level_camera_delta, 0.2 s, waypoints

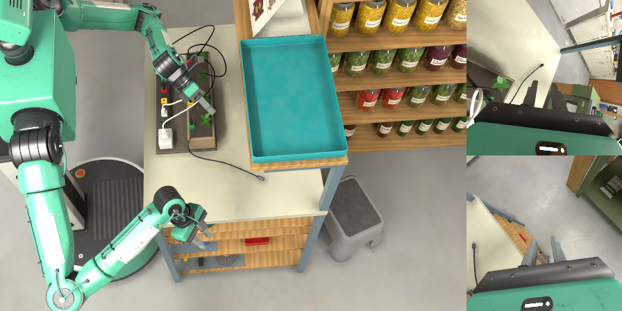R -105 1446 499, 41 89 -21, -45 -1 -90, 28. L -95 1399 938, 63 68 -37, 28 -65 -71, 28. Base. Camera 1649, -1 88 48, 100 1 0

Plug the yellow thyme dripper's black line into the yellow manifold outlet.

R500500501500500500500 L547556431538535487500 B500500500
